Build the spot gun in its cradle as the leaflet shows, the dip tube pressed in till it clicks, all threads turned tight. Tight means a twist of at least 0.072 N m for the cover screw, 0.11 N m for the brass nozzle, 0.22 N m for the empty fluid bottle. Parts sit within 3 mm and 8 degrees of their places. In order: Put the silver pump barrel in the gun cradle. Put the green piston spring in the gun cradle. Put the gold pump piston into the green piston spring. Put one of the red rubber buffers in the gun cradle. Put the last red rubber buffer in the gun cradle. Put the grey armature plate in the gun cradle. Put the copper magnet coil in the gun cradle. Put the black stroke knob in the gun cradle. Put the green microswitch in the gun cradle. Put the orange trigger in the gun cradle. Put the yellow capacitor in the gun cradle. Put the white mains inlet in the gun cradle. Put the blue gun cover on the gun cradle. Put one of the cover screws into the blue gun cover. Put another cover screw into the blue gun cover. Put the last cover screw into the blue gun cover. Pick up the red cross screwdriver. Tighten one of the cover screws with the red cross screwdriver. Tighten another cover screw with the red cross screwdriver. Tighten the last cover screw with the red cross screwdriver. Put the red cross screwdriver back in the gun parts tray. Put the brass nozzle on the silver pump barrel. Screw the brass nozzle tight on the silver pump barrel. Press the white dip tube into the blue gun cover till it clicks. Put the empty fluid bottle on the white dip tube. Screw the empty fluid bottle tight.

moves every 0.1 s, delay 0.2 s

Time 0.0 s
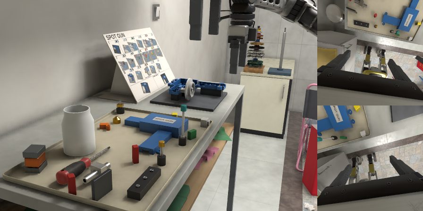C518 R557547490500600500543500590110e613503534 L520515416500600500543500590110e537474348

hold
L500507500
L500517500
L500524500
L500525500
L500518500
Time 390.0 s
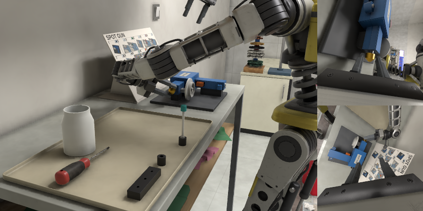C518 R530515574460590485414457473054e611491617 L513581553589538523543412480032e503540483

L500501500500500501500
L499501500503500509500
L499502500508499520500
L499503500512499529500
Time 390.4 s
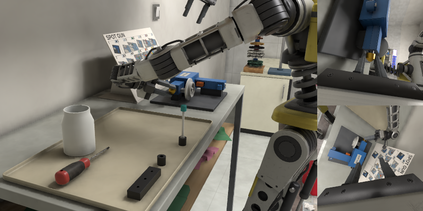C518 R530515574460590484414457473054e611491617 L513581553591534522538409482025e504541485

L498503500514500535500
L497503500516500539500e493482458
L496504500518500543500
L496503500518500544500
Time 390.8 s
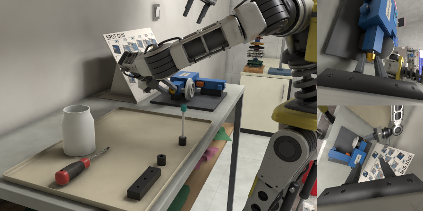C518 R530515574460590484414457473054e611491617 L513582553571563531570436469025e500537470

L496502500516500539500e502487469
L496502501514500533500e502490478
L497502501513500530500e505500484
L497501501512500527500
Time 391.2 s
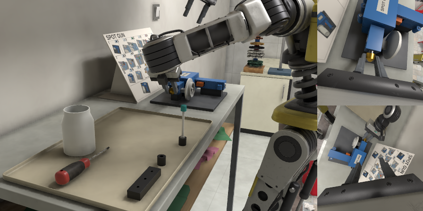C518 R531515574460590484414457473054e611491617 L512582553523582552592500460025e500530453

L497501501510501525510
L498500501507501516509
L499500501502500505500
L499501500496500492500
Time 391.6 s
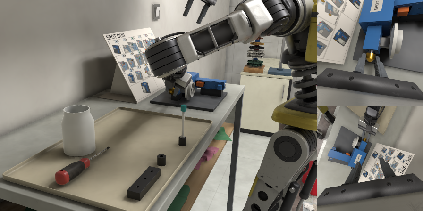C518 R530515574460590484414457473054e611491617 L511582554489573567582545464035e502532447

L500502499492500481500
L501501499489500474500
L502501499487500471500e495499514
L503500499487500470500e498509517
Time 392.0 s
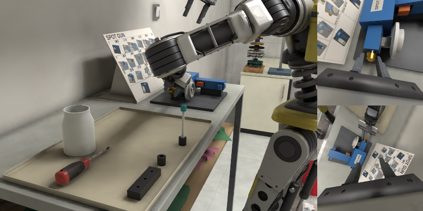C518 R530515574460590484414457473054e611491617 L511583554496576565585536462034e501530448

L504500499486500465500
L504500499482500458500
L504498500481500456500
L503497500483500458500
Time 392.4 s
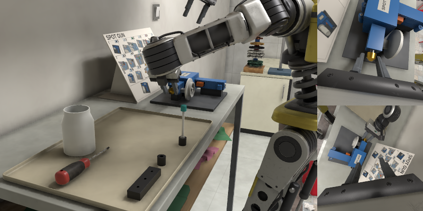C518 R530515574460590485414457473054e611491616 L512583553534581547591486460034e500532455

L502497499484500461500
L502498499486500466500
L501499500488500472466
L500500499492500483500
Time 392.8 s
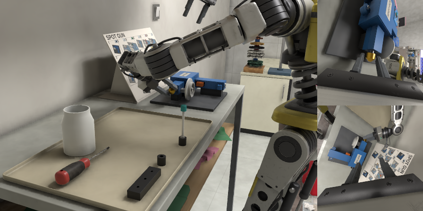C518 R530515574460590485414457473054e611491616 L513582553579554528561426472034e501538474

hold
hold
hold
L499501500503499509500
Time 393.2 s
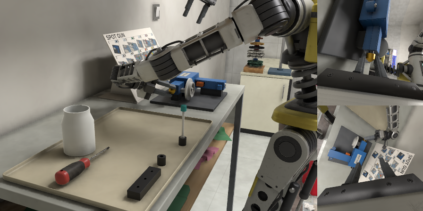C518 R530515574460590484414457473054e611491616 L513581553592534522538409482025e504542485

L499502500508499520500
L498502499512500529500e490486461
L498503500514500535500
L497503500516500539500
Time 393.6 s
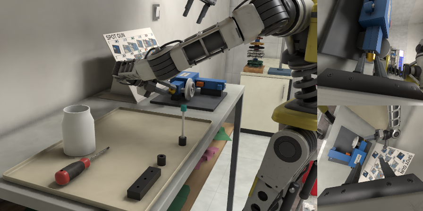C518 R530515574460590484414457473054e611491616 L513582553586545525551417477025e502540479

L496503500518500543500
L495503501519500544500e499482461
L496502501517500539500e500483469
L496502500514500533500e503492478
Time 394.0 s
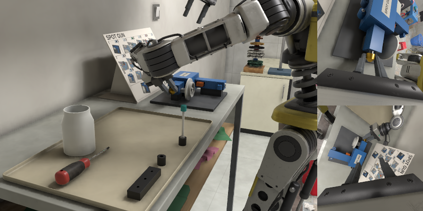C518 R531515574460590484414457473054e611491617 L513582553548577541586466462025e500533460

L497501500513500530500
L497501500512501528500
L497500501510501525500
L498500501506500516500
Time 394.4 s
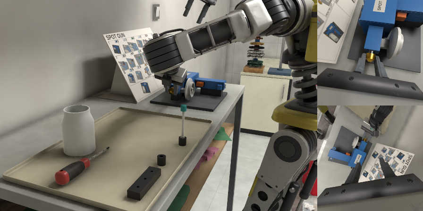C518 R531515574460590484414457473054e611491617 L512582554504579561589525462025e501530449

L498500500502500506500
hold
hold
L498500500500500501510
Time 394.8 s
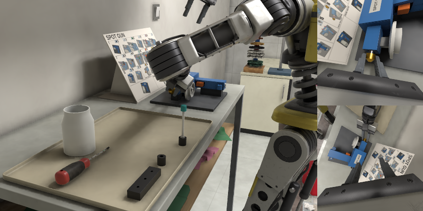C518 R530515574460590484414457473054e611491617 L512582554486571569580549465025e503533446

L498500500500500501509
hold
hold
L501501500498500496500
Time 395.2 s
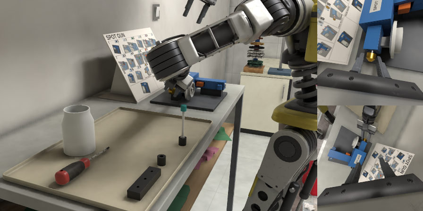C518 R530515574460590484414457473054e611491617 L511582554486571569579550465034e503533446

L501501500494500486500
L501501500490500477500
L501501499488500472500e494495512
L502501499488500470500e498506514
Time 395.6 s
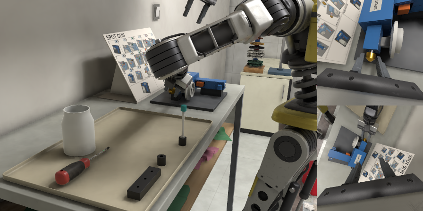C518 R530515574460590484414457473054e611491617 L511583554492575566583541463034e502531448

L504500499487500468500
L504500499484500462500
L503498500482500456500
L504498500482500456500
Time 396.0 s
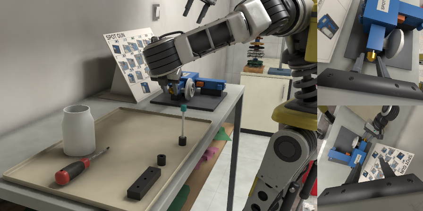C518 R530515574460590485414457473054e611491617 L512583553528582550591493460034e500532454

L503497500483500459500
L502497499484500464500
L501498499486500470500
L501499499490500478466
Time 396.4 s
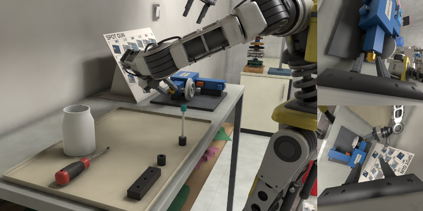C518 R530515574460590485414457473054e611491617 L513582553575559529566431470034e501538472

L500500499495499489500
hold
hold
L499501499501500504500
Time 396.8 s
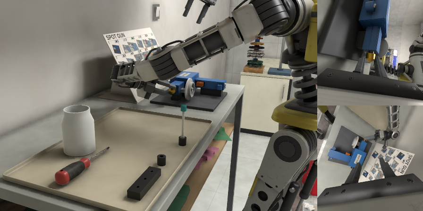C518 R530515574460590484414457473054e611491617 L513581553591534523538409482025e504541485

L499502499505500514500
L498503500510500524500
L498503500513500532500e490486459
L497503500515500538500
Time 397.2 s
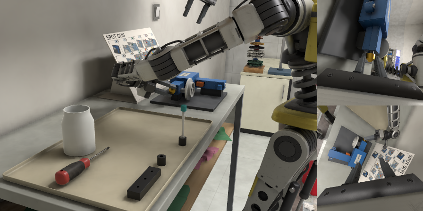C518 R530515574460590484414457473054e611491617 L513582553588541524546414479025e503541481

L496503500517500542500
L496503500519500545500
L496503500518500542500e501483464
L496502500515500535500e502487474
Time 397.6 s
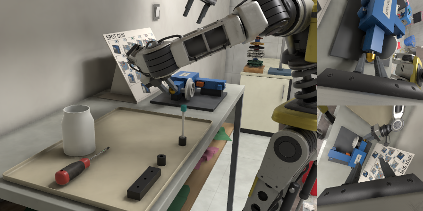C518 R531515574460590484414457473054e611491616 L513582554555574538583458463025e499534463

L496502500513500531500
L496501500512500530500
L497501500511500527500
L497500501509500521510
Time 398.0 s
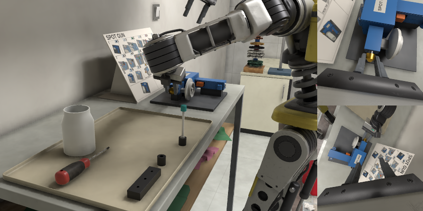C518 R531515574460590484414457473054e611491617 L512582554510581558590518460025e500530450

L498500500505500511509
hold
hold
L500500500498501496500
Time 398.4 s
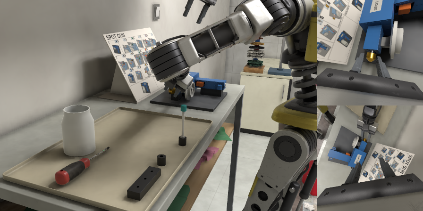C518 R530515574460590484414457473054e611491617 L511582554486571569580549465034e503533446

L500501500494500487500
L501502499490500478500
L501502499488500472500e494495513
L502500500487500470500e497505515
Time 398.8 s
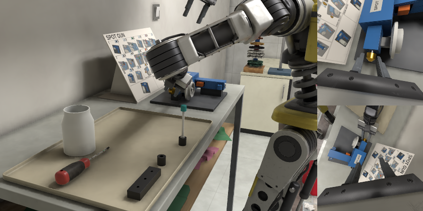C518 R530515574460590484414457473054e611491617 L511583554492575566584541463034e502532447

L504499500487500468500
L504500499484500462500
L503499499482500456500
L504497500482500456500
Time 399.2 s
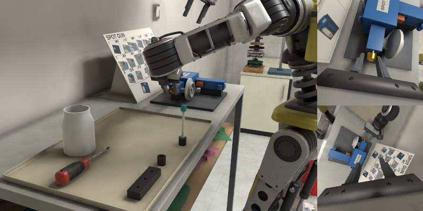C518 R530515574460590485414457473054e611491617 L512583554528582550591494460034e500532454

L504497500483500459500
L502497499485500463500
L501499499487500469500
L500500499490500478466
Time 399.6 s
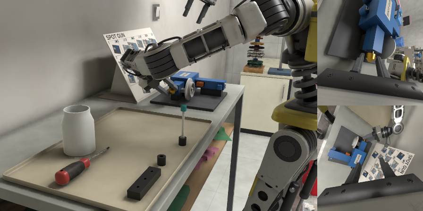C518 R530515574460590485414457473054e611491617 L513582553571563531571437468034e501538472

L500500499494500490500
L500500499498500498500
hold
L499501500501500504500
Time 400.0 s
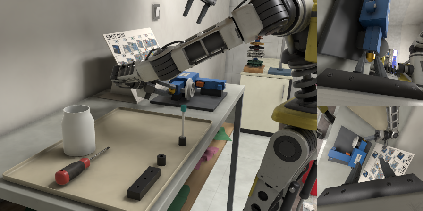C518 R530515574460590485414457473054e611491617 L513581553591534523538409482025e504542485

L499502500505500514500
L499503500510499524500
L498503500513499532500e490487457
L497503500515500537500
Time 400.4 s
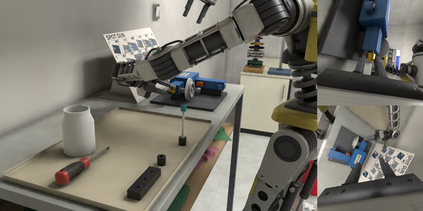C518 R530515574460590484414457473054e611491617 L513582553588541523546414479025e503541482

L496503500517500542500
L495503500519500545500
L495503501518500542500e500483464
L496502501515500535500
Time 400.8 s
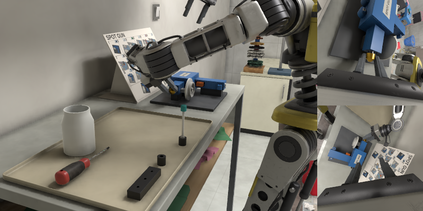C518 R531515574460590484414457473054e611491617 L513582554555574538583458463025e500535463

L496502500513500531500
L497501500512500529500
L497501501511500527500
L497500501509500521500
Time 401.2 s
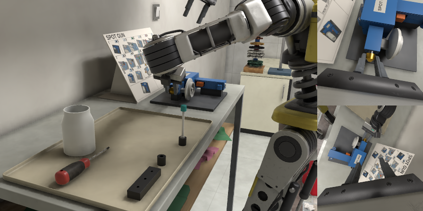C518 R531515574460590484414457473054e611491617 L512582554509581559590518460025e500530450

L498500501505500511500
hold
hold
L498500500500500500510
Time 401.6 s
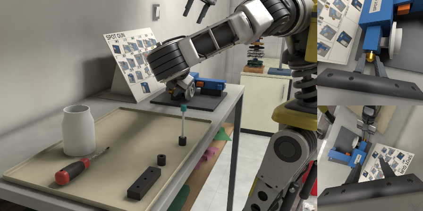C518 R530515574460590484414457473054e611491616 L512582554486571569580549465025e503534446

L498500500500500500509
hold
hold
hold
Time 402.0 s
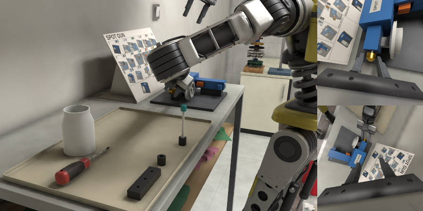C518 R530515574460590484414457473054e611491616 L511582554486571569579550465035e503534446

L501501500496500492500
L501502500492500481500
L501501500489500474500
L502501499488500471500e496500514
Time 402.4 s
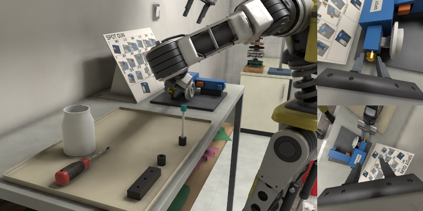C518 R530515574460590484414457473054e611491616 L511583554492575566583541463034e502533447

L503500499487500469500
L504501499485500465500e498511524
L503499499483500459500e498513534
L504499499482500455500
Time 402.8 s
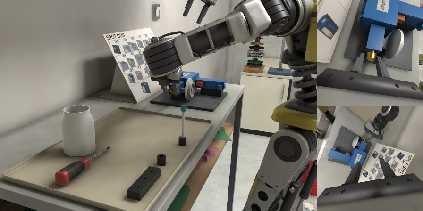C518 R530515574460590485414457473054e611491617 L512583554528582550591494460034e500531453

L503496500483500457500
L503497499483500461500
L502498499485500467500
L501499499488500473466
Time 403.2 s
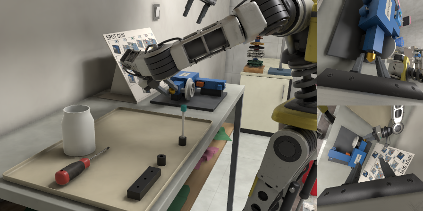C518 R530515574460590485414457473054e611491617 L513582553575559530566431470034e501538470

L500500499493500483500
L499500500497500494500
hold
hold
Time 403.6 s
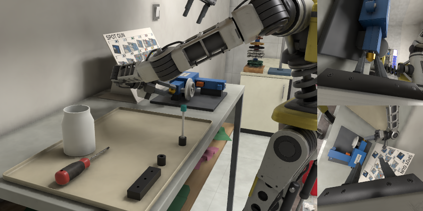C518 R530515574460590485414457473054e611491617 L514581553591534522538410482025e504542485

L499501500503499509500
L499502500508499520500
L498503500512499529500e489488460
L498503500515500535500
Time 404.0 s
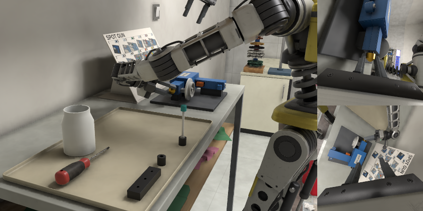C518 R530515574460590484414457473054e611491617 L513582553588541524546414479025e504542483

L497503500516500539500
L496503500518500543500
L496503500519500545500e500483459
L496502500517500540500e501484468
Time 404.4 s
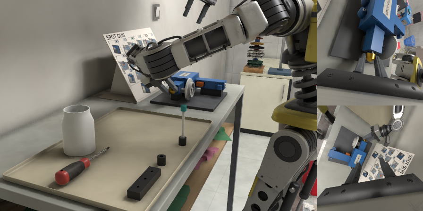C518 R530515574460590484414457473054e611491617 L513582554555574538583457463025e500536465

L496502500514500533500
L497501501513500531500
L497501501512500529500
L497500501510500525510
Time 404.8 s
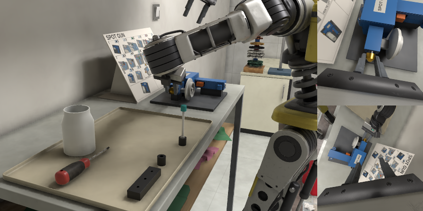C518 R531515574460590484414457473054e611491617 L512583554509580559590519461025e500530451

L498500501506500515509
L499500500
hold
L500500500499501499500
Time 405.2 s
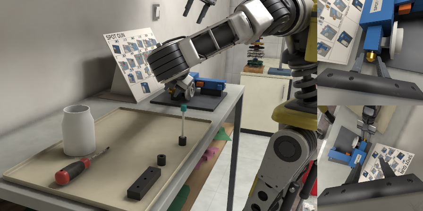C518 R530515574460590484414457473054e611491617 L511582554486571569580550466034e503534446

L500501500496501491500
L501502499491500480500
L501502499488499474500
L501501500488500471500e496502514
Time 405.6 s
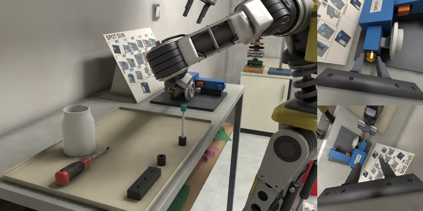C518 R530515574460590484414457473054e611491617 L511583554493575566584540463034e503533447

L503500499487500469500
L504500499485500464500
L503499499482500458500
L504498500482500456500
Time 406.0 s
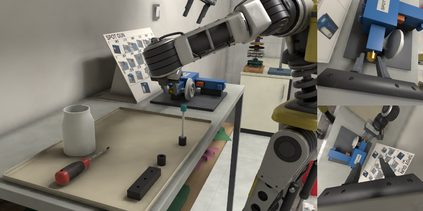C518 R530515574460590485414457473054e611491617 L512583554529582549591492460034e500532453

L504497500483500458500
L502497499484500461500
L501498499486500467500
L501499499488500474466
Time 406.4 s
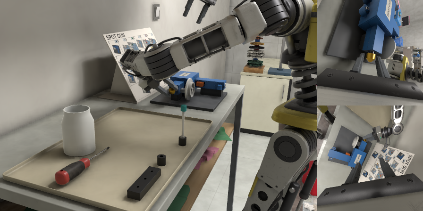C518 R530515574460590485414457473054e611491617 L513582554576558529565430471034e500537470

L500500499493500485500
L500500499497500495500
hold
L500501499500499501500
